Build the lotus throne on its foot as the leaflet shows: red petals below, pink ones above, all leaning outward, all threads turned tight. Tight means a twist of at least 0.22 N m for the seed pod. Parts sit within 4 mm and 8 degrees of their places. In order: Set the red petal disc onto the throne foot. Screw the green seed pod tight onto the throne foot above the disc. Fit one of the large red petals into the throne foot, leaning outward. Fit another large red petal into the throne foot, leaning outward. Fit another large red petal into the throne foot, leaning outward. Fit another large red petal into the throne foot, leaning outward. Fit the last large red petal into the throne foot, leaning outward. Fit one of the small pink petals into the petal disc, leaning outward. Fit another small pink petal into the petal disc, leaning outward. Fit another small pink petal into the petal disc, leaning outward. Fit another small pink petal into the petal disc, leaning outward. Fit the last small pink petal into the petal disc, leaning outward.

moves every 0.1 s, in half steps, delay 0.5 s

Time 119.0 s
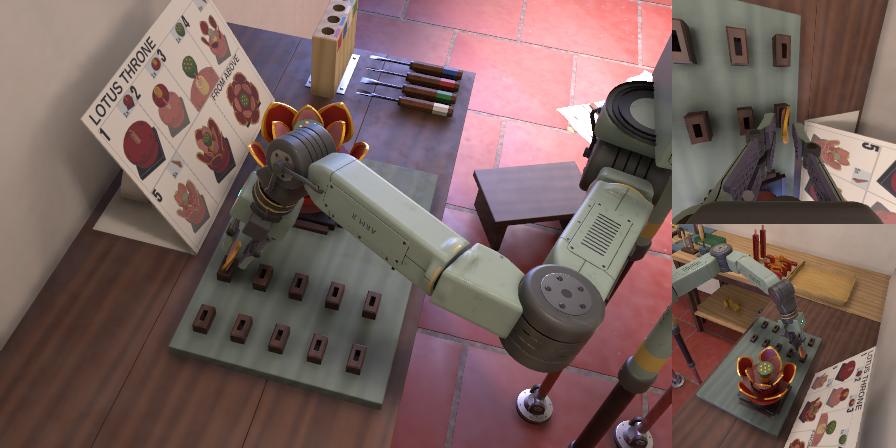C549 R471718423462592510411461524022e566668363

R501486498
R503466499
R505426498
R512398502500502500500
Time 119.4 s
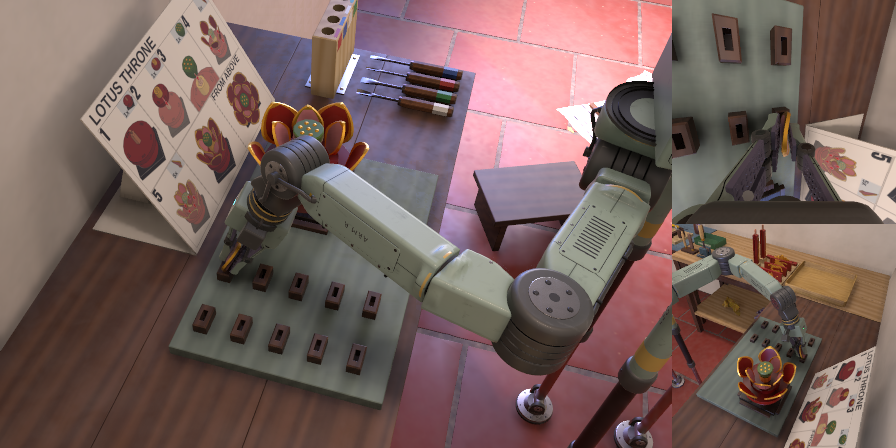C549 R470722424461592510411460523008e566669363

R532382512500510500500
R556382527499520497500
R580398549499534497500
R599426570499544497500
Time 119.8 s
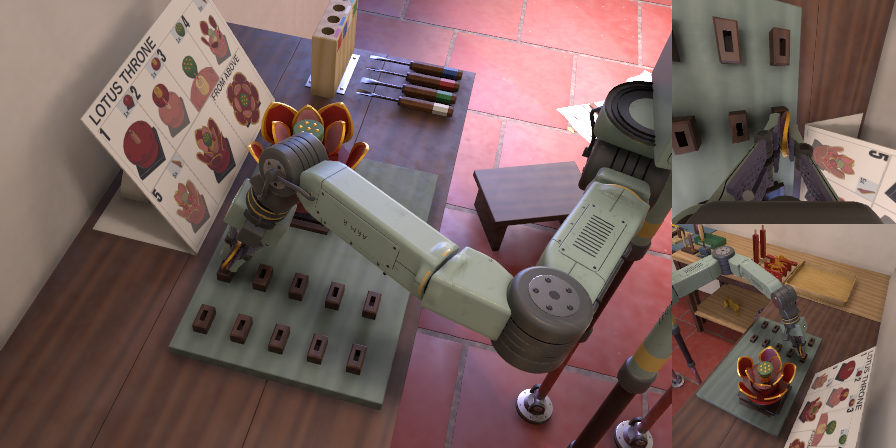C549 R470717424461592510411460524007e566665363

R599460586498548495500
R592482601498550495500
R573504602498548495500
R556524595497542496500
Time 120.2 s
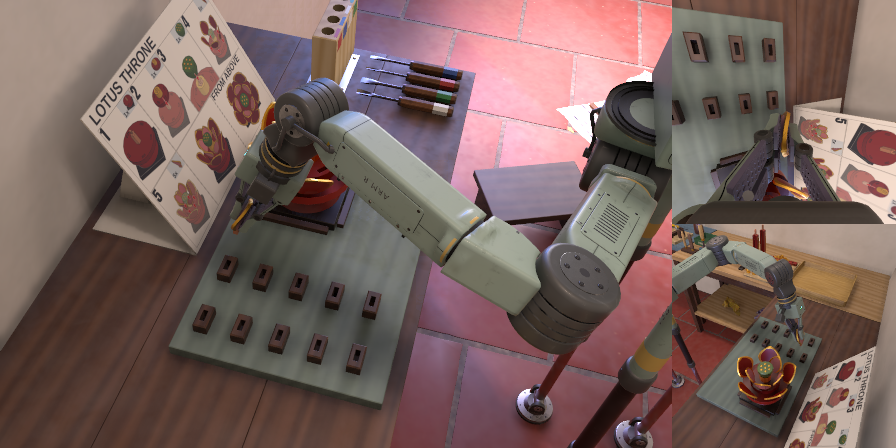C549 R479692428463592514414460533007e571654363

R533550570499528497500
R515566540501514498500
R504556518
R502532505
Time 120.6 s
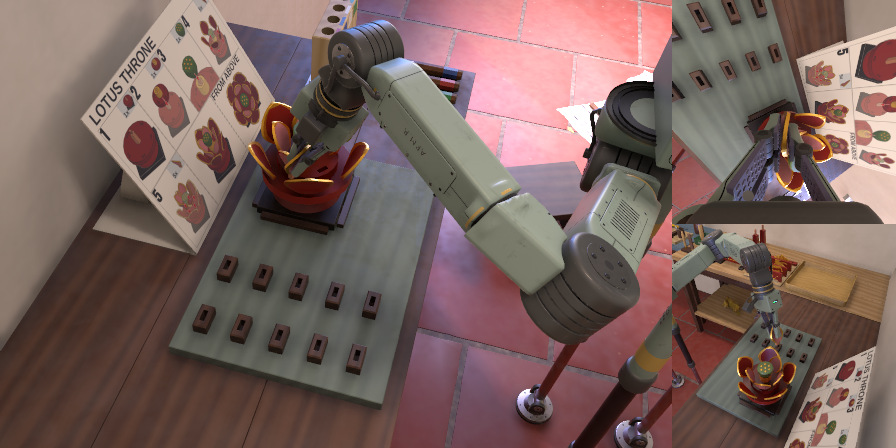C549 R499684447471593524430463561007e569653365

R500514500
R500504500
hold
hold
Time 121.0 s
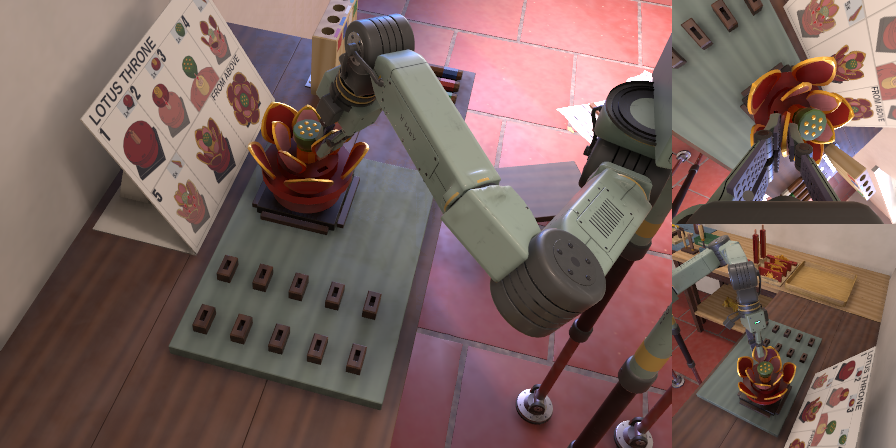C549 R506694459478594527441465573007e564658367

R500504500498502499500
R501508498496502498500
R503510499
R502512501
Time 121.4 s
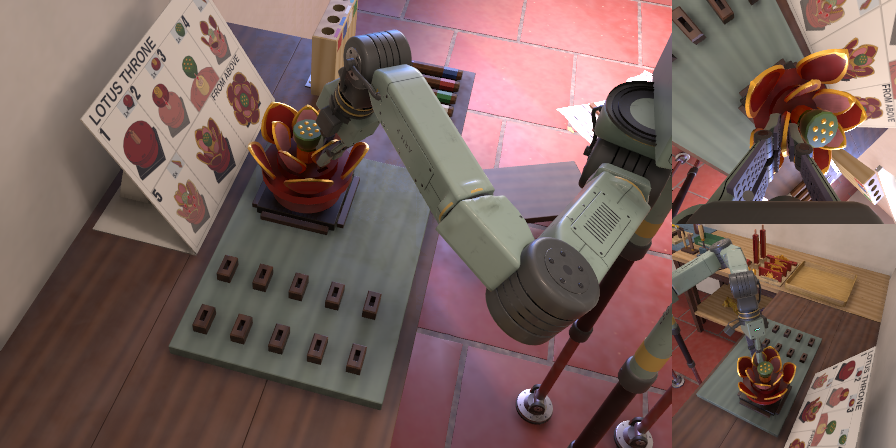C549 R505697460478593528441464573007e564659366

R500514500
R500520500
R500526500
R499518502
R500506500
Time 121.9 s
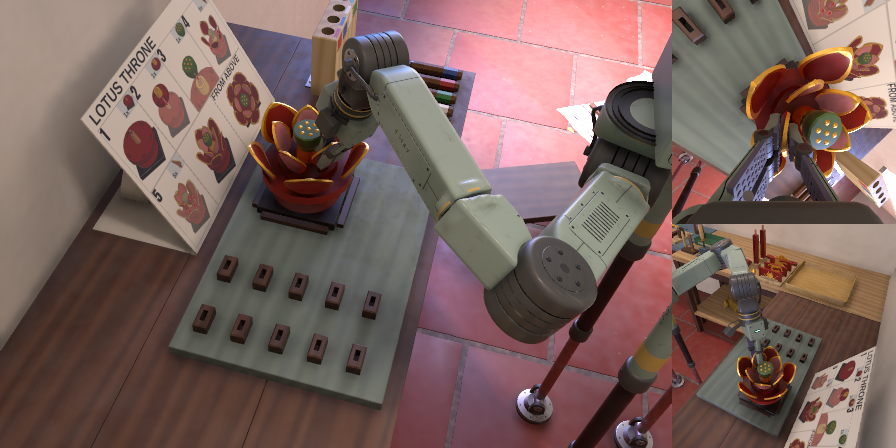C549 R506699460478594526442466574007e563659367

hold
hold
R500504500501500498511
hold
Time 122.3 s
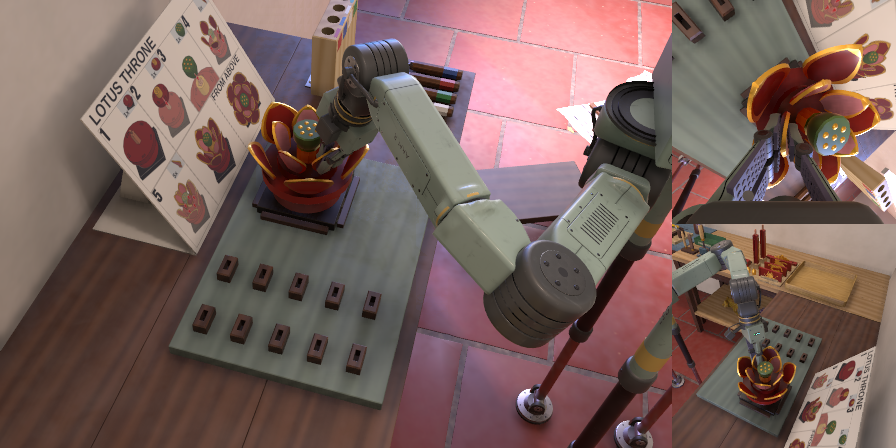C549 R506702460479594526442466574007e563661366

hold
hold
hold
hold
